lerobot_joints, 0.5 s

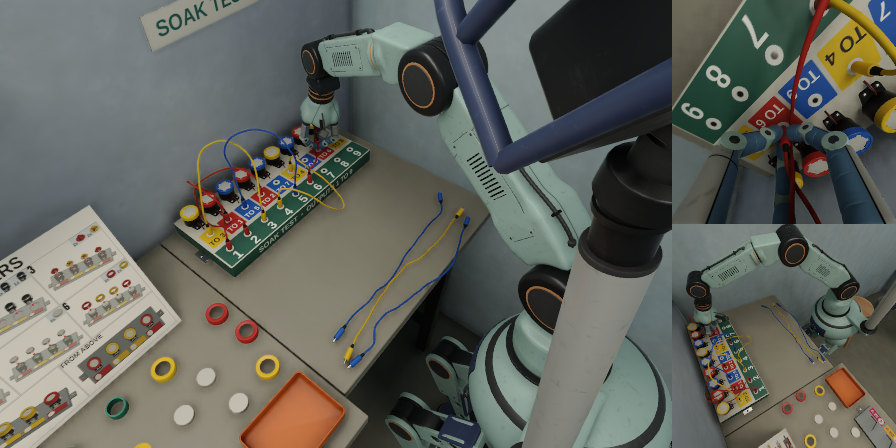R joints 15 40 65 5 56 -33, 619 -158 59, 15 -1 -99, 95 27 14, 5, tips 0 -10 146, 9 5 144, -9 6 146. Torso joints 169. Base. Camera -1 489 781, 43 -49 -76, -77 -64 -3
{"j1.pos": 14.7, "j2.pos": 39.7, "j3.pos": 65.5, "j4.pos": 5.0, "j5.pos": 55.9, "j6.pos": -32.5, "grip.pos": 3, "thumb_x.pos": 0.0, "thumb_y.pos": -10.0, "thumb_z.pos": 145.7, "index_x.pos": 9.3, "index_y.pos": 5.3, "index_z.pos": 144.3, "middle_x.pos": -8.8, "middle_y.pos": 5.5, "middle_z.pos": 145.7, "t1.pos": 168.7, "forward.pos": 0.0, "left.pos": 0.0, "turn_left.pos": 0.0}

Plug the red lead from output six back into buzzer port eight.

{"j1.pos": 14.6, "j2.pos": 40.9, "j3.pos": 65.5, "j4.pos": 5.1, "j5.pos": 55.0, "j6.pos": -32.5, "grip.pos": 8, "thumb_x.pos": 0.0, "thumb_y.pos": 9.5, "thumb_z.pos": 133.9, "index_x.pos": -12.3, "index_y.pos": -6.9, "index_z.pos": 128.8, "middle_x.pos": 16.4, "middle_y.pos": -9.6, "middle_z.pos": 126.9, "t1.pos": 168.4, "forward.pos": 0.1, "left.pos": 0.0, "turn_left.pos": 0.0}
